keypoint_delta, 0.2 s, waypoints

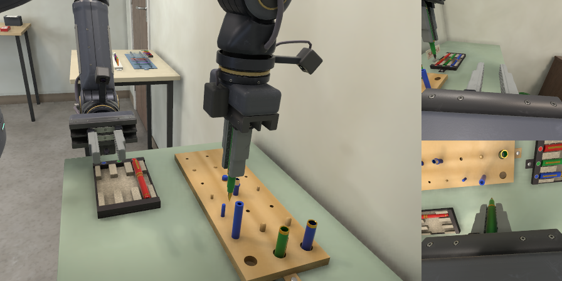R 45 217 386, -1 100 0, 35 1 -94, 14. L -144 239 437, 36 0 -93, -93 0 -36, 26. Base. Camera 374, 3 43 90, 100 -6 0

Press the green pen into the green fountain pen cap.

R549503498505500487496500512 L500500500 B500500500
